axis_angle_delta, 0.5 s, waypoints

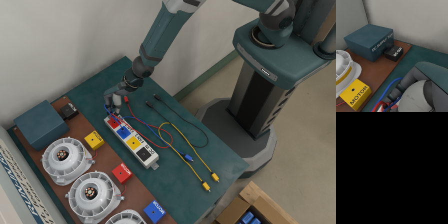R 693 -117 76, 49 47 -73, 39 -87 -29, 1, tips 8 31 125, 16 52 126, 6 41 64. Camera 793 427 914, -29 -44 -85, -83 56 -1

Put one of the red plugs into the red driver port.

position: 0.0 0.0 -0.7; gripper: 0.0; thumb: 0.9 2.3 -0.7; index: 0.3 -2.0 -0.8; middle: 0.0 -0.1 0.0
